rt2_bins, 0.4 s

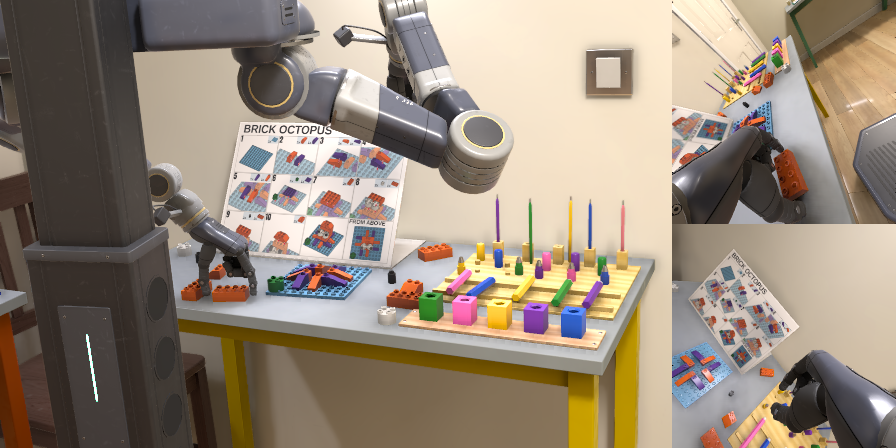R 398 -319 312, 0 0 -100, 99 17 0, 9, tips 15 30 124, 15 64 126, 6 43 74, -10 40 66, -22 40 59. L 329 15 20, 0 0 -100, -12 99 0, 51, tips 15 -1 124, 15 -92 126, 6 -44 74, -10 -40 66, -21 -39 60. Base. Camera -1179 -675 600, 92 29 -27, 28 -96 -7

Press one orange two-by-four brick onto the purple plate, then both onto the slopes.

0 128 128 128 128 128 128 233 128 128 128 128 128 128 128 128 128 128 128 128 128 128 128 128 129 128 128 128 130 152 128 120 128 128 134 128 128 128 128 128 128 128 128 128 128 128 128 128
